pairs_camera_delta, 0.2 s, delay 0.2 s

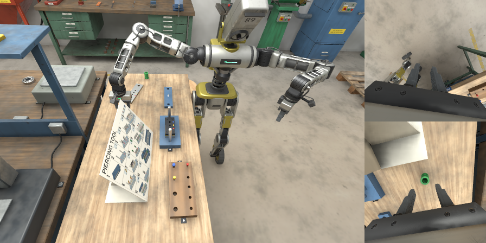R -342 -69 1130, -5 69 73, -100 1 -9, 51. L 500 -22 989, -5 69 73, -67 52 -53, 29. Base. Camera 921, 5 -68 -73

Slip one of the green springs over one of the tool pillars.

R: position x=-2 y=+33 z=+37 rotation rx=-0.1 ry=+0.1 rz=+0.1 | L: position x=+0 y=+0 z=+0 | base forward=+0 left=+0 turn_left=+0.0
